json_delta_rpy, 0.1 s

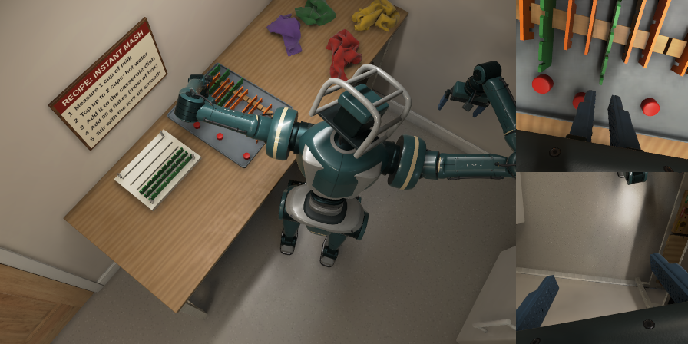R 313 -364 1161, 0 0 -100, 0 100 0, 110. L 229 601 893, -1 0 -100, -36 -93 0, 17. Base. Camera -610 72 2379, 38 14 -91, 27 -96 -3

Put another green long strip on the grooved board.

{"left": {"position": {"x": 22.2, "y": -7.4, "z": -1.2}, "rotation": {"roll": 0.0, "pitch": 0.2, "yaw": 0.5}}}
